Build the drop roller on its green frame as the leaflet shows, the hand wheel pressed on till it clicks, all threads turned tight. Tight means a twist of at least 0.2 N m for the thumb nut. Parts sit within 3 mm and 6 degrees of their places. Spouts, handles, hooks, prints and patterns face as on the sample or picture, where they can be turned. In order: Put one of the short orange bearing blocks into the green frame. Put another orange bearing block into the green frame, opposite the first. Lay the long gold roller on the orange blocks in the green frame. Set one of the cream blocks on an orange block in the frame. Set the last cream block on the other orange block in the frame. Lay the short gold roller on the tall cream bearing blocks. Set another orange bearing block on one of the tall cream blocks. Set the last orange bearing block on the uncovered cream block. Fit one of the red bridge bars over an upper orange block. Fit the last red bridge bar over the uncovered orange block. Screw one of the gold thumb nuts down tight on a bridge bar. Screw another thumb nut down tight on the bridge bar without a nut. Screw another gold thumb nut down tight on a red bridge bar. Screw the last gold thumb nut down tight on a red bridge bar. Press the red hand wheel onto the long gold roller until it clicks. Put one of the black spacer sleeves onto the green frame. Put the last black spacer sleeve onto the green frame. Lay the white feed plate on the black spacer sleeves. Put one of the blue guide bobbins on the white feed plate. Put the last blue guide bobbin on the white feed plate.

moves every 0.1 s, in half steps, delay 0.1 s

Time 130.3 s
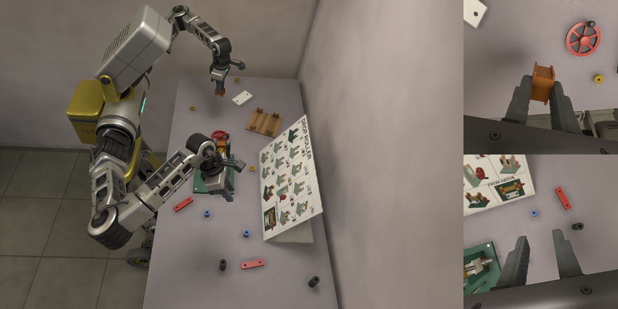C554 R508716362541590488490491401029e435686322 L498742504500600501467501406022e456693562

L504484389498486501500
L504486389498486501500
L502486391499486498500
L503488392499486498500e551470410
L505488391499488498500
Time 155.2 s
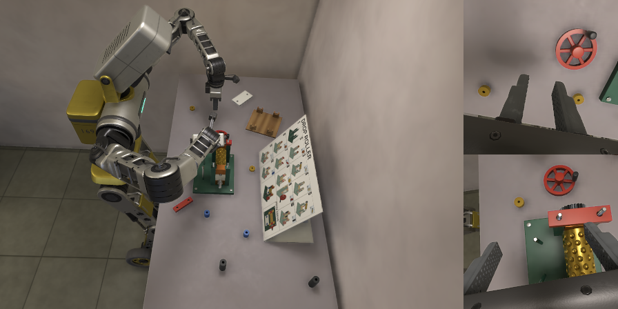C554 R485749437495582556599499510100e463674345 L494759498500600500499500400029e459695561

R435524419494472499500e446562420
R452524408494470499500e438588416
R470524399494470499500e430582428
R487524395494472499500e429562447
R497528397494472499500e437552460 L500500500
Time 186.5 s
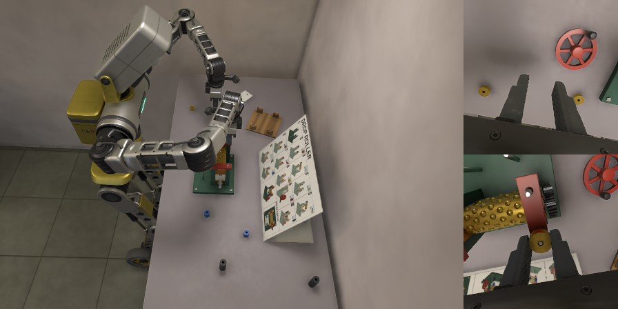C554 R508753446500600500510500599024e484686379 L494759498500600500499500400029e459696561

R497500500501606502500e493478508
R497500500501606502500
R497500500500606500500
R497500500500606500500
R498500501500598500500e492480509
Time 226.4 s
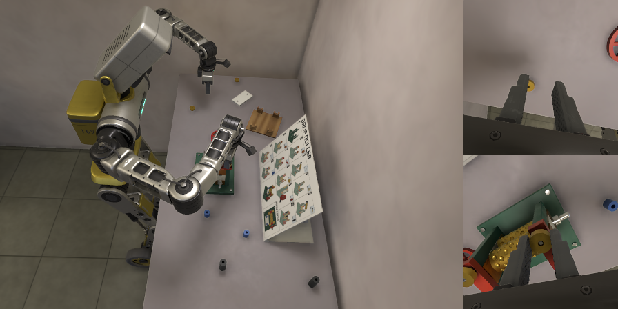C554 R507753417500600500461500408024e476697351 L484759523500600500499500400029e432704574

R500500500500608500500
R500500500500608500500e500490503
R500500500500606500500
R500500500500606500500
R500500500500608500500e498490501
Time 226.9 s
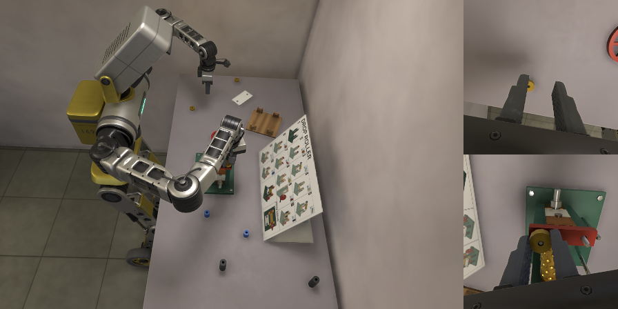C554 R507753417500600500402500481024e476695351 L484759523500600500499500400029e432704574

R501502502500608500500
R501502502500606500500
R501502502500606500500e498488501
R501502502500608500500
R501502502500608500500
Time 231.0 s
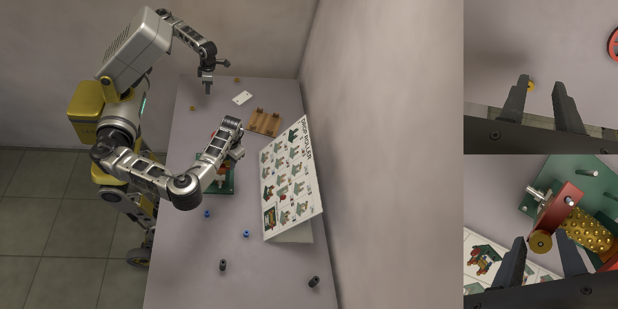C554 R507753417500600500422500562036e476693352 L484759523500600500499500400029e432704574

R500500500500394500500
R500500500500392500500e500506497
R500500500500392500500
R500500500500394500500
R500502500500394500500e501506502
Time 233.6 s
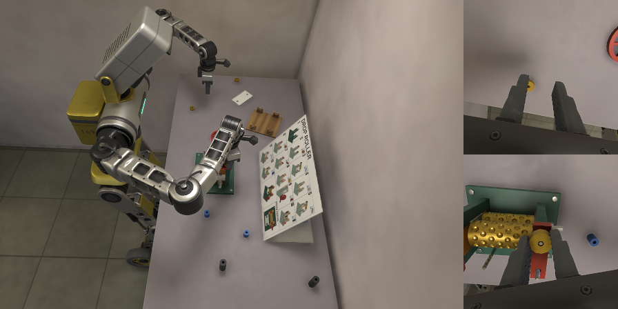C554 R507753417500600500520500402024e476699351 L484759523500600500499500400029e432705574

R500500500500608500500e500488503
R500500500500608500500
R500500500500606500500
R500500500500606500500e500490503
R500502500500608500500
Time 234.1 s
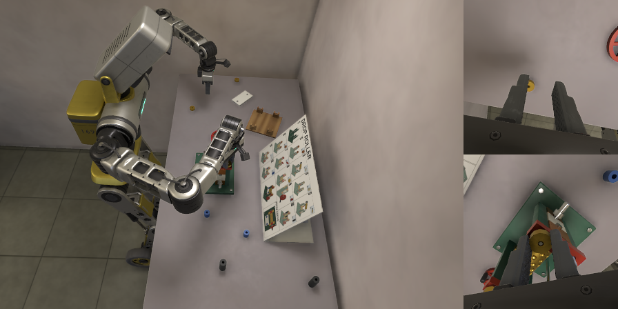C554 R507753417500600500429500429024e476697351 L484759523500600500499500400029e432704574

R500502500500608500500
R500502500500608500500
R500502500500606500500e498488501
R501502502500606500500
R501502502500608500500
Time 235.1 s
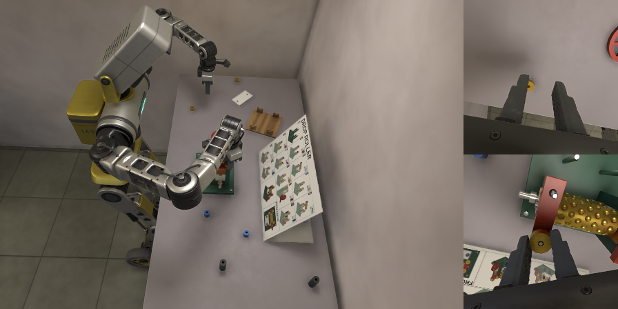C554 R507753417500600500464500593024e475691352 L484759523500600500499500400029e432704574

R501502502500606500500e498486504
R500502500500606500500
R500502500500608500500
R500502500500608500500
R500502500500606500500e499486506
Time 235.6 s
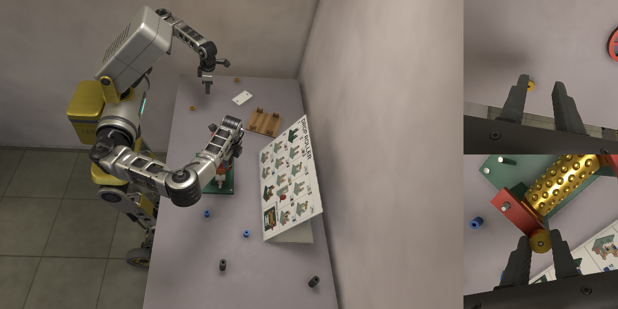C554 R507753417500600500558500581024e475689353 L484759523500600500499500400029e432704574

R500502500500606500500
R500502500500608500500
R500502500500600500500e497484505
R500502500500562500500
R500502500500524500500
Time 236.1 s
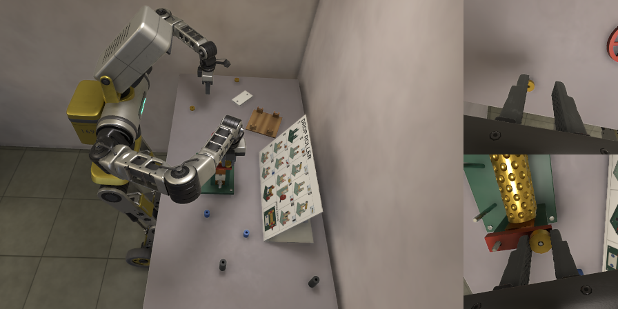C554 R507753417500600500600500498024e475685354 L484759523500600500499500400029e432704574

hold
hold
R500502500500498500512
hold
hold
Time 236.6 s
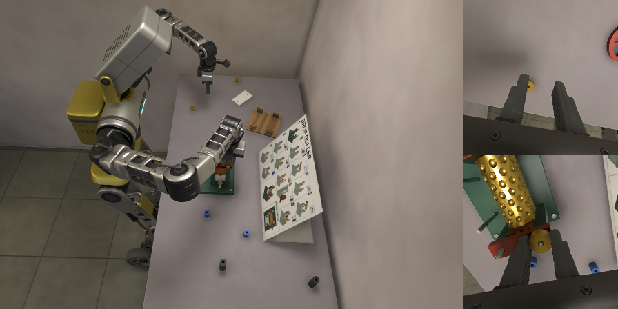C554 R507753417500600500599500487033e474685354 L484759523500600500499500400029e432704574

hold
R500498500500496500500
R500500500500478500500
R500500500500456500500
R500500500500426500500
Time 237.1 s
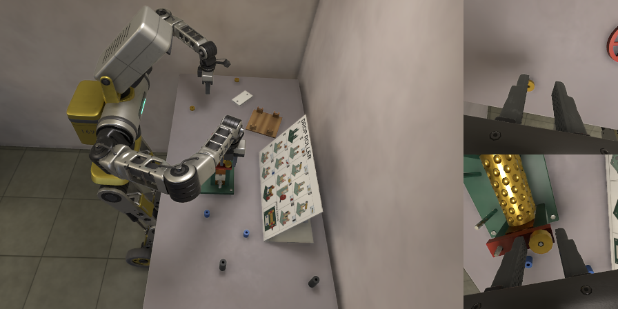C554 R507754417500600500600500499036e474685354 L484759523500600500499500400029e432704574

R500498500500404500500
R502500499500396500500e502512496
R500500500500394500500
R500500500500392500500
R500500500500392500500e502508499
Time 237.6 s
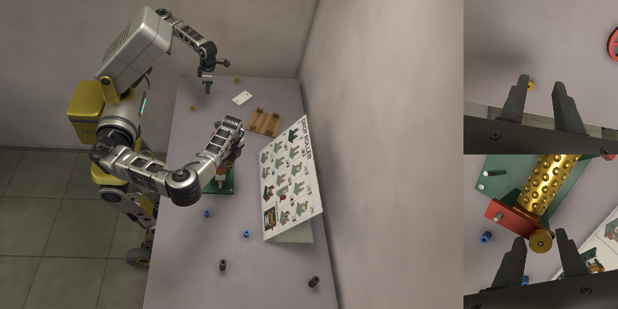C554 R507753417500600500564500577036e475688353 L484759523500600500499500400029e432704574

R500500500500394500500
R500500500500394500500
R500502500500392500500
R500500500500392500500e502508499
R500500500499394498500
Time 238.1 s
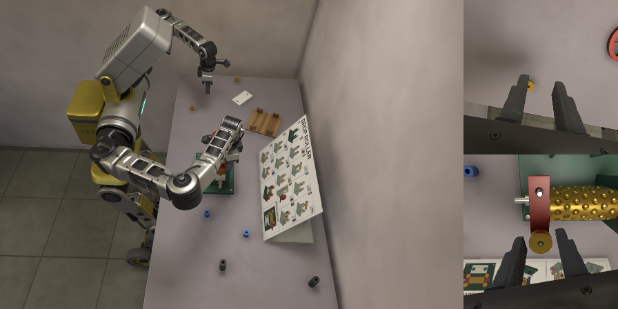C554 R507754417500600500470500595036e476692352 L484759523500600500499500400029e432704574

R500500500499394498500
R500500500498394501500e503504503
R500500500498392501500
R500500500500392500500
R500500500500394500500
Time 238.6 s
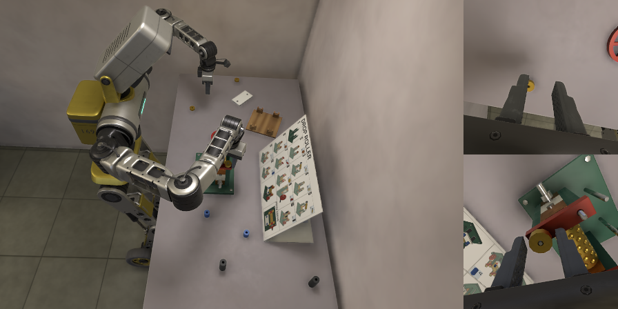C554 R507753417500600500404500527036e476694352 L484759523500600500499500400029e432704574

R500500500500394500500e501504502
R500500500500392500500
R500500500500392500500
R500500500500394500500
R500500500500394500500e501502502
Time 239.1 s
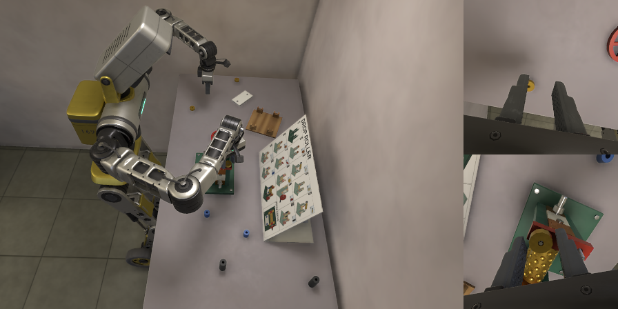C554 R507753417500600500425500434036e476696351 L484759523500600500499500400029e432704574

R500500500500394500500
R500500500500392500500
R500502500500392500500
R500500500500394500500e501504502
R500500500500394500500
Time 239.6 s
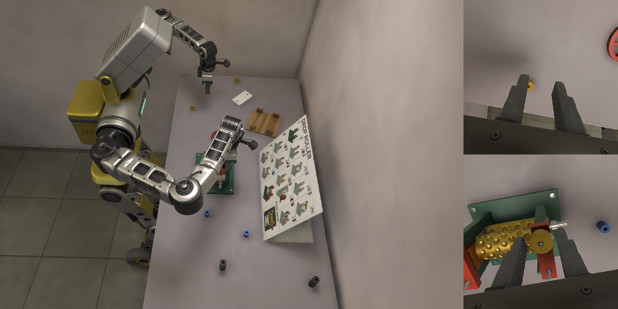C554 R507754417500600500514500401036e477699351 L484759523500600500499500400029e432704574

R500500500500392500500
R500500500500400500464e500502500
R502500499500438500500
R500500500500476500500
hold
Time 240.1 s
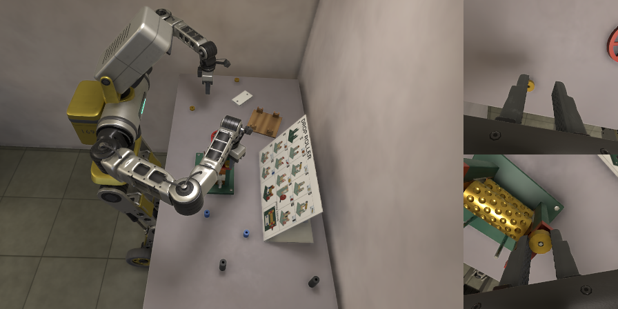C554 R507754417500600500579500439024e477699351 L484759523500600500499500400029e432704574

hold
hold
R500500500500524500500
R500500500500548500500
R500500500500576500500
R500500500500596500500e499494498
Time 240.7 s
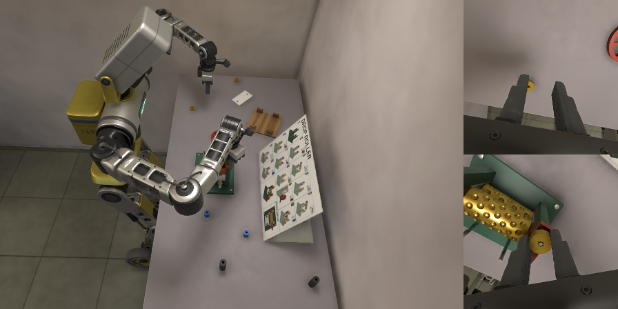C554 R507754417500600500568500427024e477699351 L484759523500600500499500400029e432704574

R500500500500604500500
R500500500500606500500
R500500500500608500500e500490503
R500500500500608500500
R500500500500608500500
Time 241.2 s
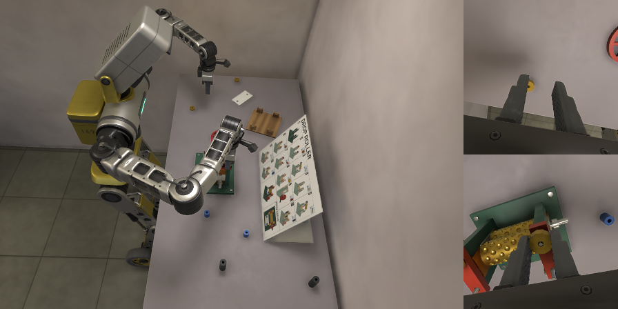C554 R507754417500600500481500402024e476698351 L484759523500600500499500400029e432704574

R500500500500606500500e500490503
R500500500500606500500
R500500500500608500500
R500500500500608500500
R500500500500608500500e500488503
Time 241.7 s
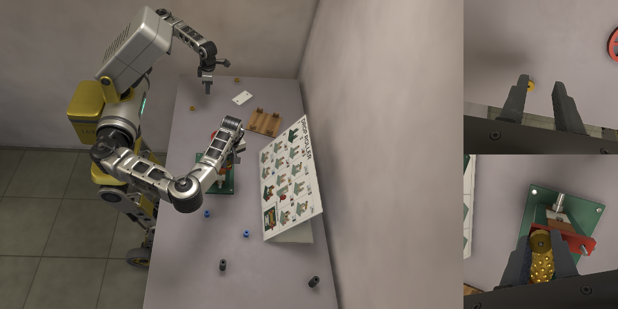C554 R507754417500600500407500462024e476696351 L484759523500600500499500400029e432704574

R500500500500608500500
R500500500500606500500
R500500500500606500500
R500500500500608500500e499486506
R500500500500608500500
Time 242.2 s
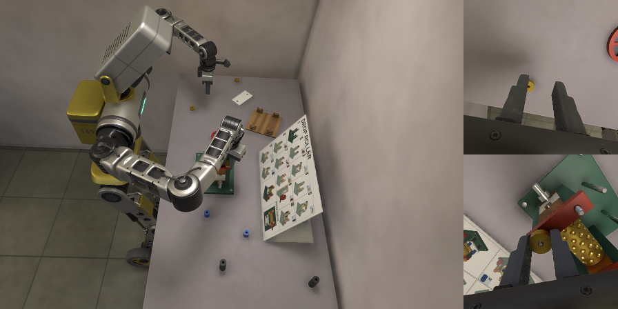C554 R507754417500600500418500557024e476694352 L484759523500600500499500400029e432704574

R500500500500608500500
R500500500500606500500
R500500500500606500500e498484504
R500500500500608500500
R500500500500608500500
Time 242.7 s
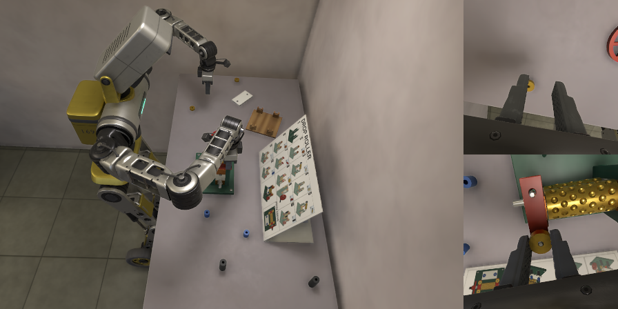C554 R507754417500600500503500600024e475691352 L484759523500600500499500400029e432704574

R500500500500608500500
R500500500500608500500e499486506
R500500500500606500500
R500500500500606500500
R500500500500608500500
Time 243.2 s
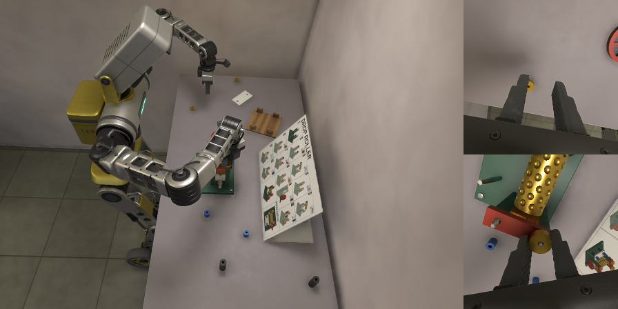C554 R507754417500600500585500552024e475688353 L484759523500600500499500400029e432704574

R500500500500600500500e498484507
R500500500500564500500
hold
hold
hold
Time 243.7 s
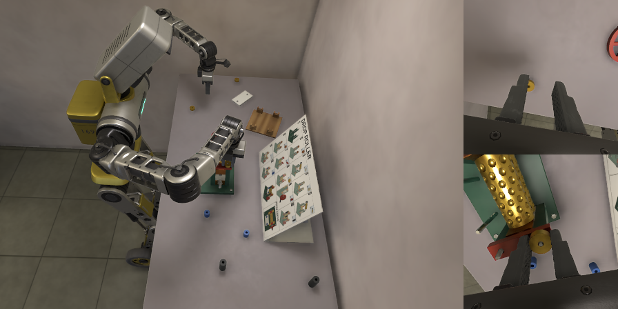C554 R507754417500600500599500487024e475685354 L484759523500600500499500400029e432704574

R500500500500500500512
hold
hold
hold
R500500500500488500500
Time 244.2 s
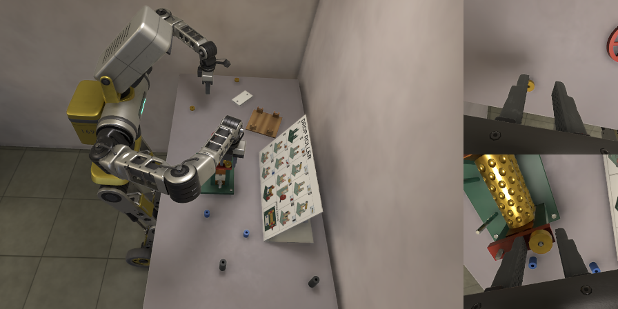C554 R507754417500600500599500487036e475685354 L484759523500600500499500400029e432704574

R500500500500468500500
R500500500500440500500
R500500500500414500500
R500502500500400500500e502508499
R500500500500396500500
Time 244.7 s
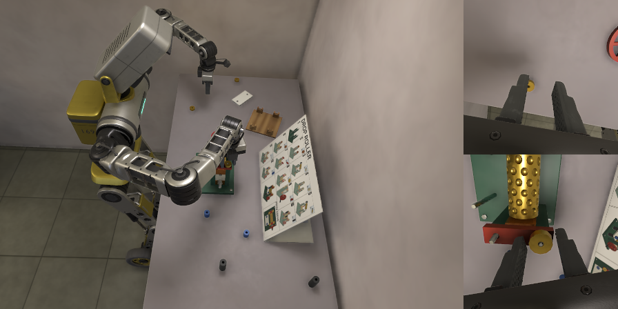C554 R507754417500600500593500537036e475688353 L484759523500600500499500400029e432704574

R500500500500394500500
R500500500500394500500
R500500500500394500500e503508500
R500500500498394501500
R500500500500394500500
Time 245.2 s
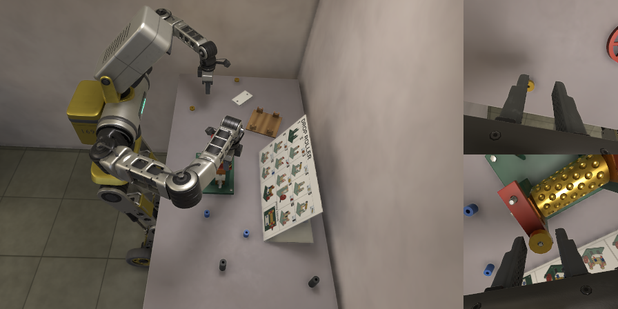C554 R507754417500600500521500598036e475690352 L484759523500600500499500400029e432704574

R500502500500394500500
R500500500500394500500e501504502
R500500500500394500500
R500498500500394500500
R500500500500394500500
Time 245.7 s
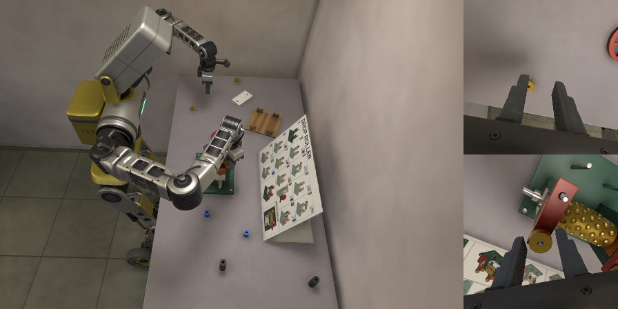C554 R507754417500600500430500572036e476693352 L484759524500600500499500400029e432704574

R500500500500396500500e500506497
R500502500500396500500
R500500500500394500500
R502500499500394500500e501504502
R500500500500394500500
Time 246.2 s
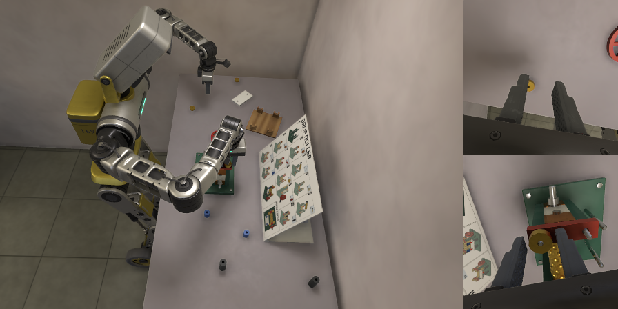C554 R507754417500600500402500482036e476696352 L484759523500600500499500400029e432704574

R500500500500394500500
R500500500500394500500
R502500499500394500500e500502500
R500500500500394500500
R498500501500394500500
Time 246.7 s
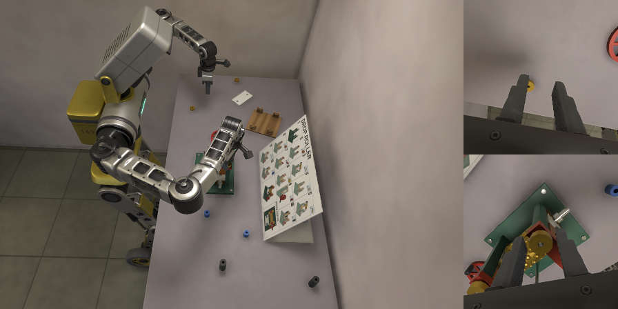C554 R507754417500600500460500408036e476697351 L484759523500600500499500400029e432704574

R500500500500418500464
R500500500500460500500
R500500500
hold
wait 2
R500500500500522500500
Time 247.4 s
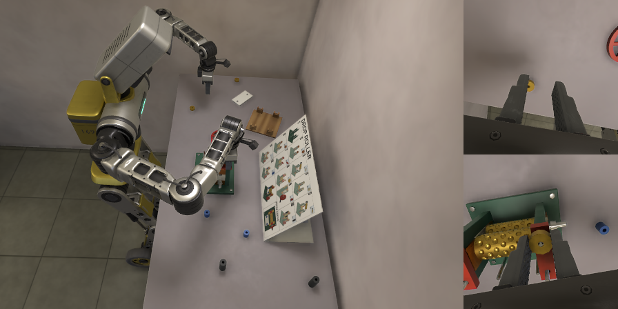C554 R507754417500600500506500400025e477699351 L484759523500600500499500400029e432704574

R500500500500548500500e500490503
R500500500500578500500
R500500500500598500500
R500500500500608500500
R500500500500612500500e500488503
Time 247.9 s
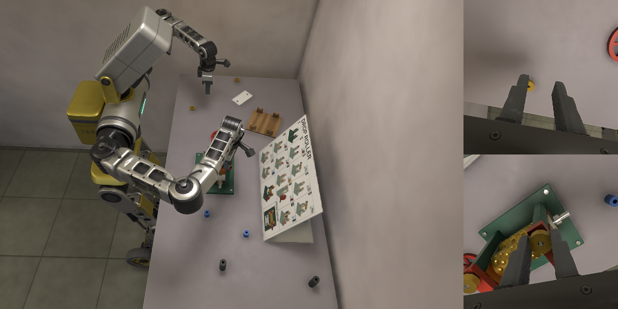C554 R507754417500600500455500411024e476698351 L484759523500600500499500400029e432705574

R500500500499612498500
R500500500499610498500
R500500500500610500500
R500500500500612500500e498488501
R500500500500612500500
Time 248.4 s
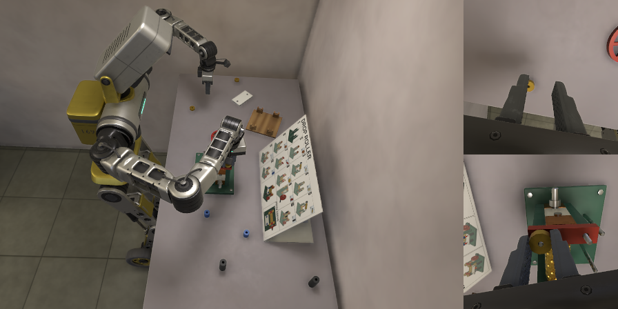C554 R507754417500600500400500492024e476696352 L484759523500600500499500400029e432704574

R500500500499610498500
R501500502499610498500e500490503
R501500502500606500500
R500500500500584500500
R500500500499558498500
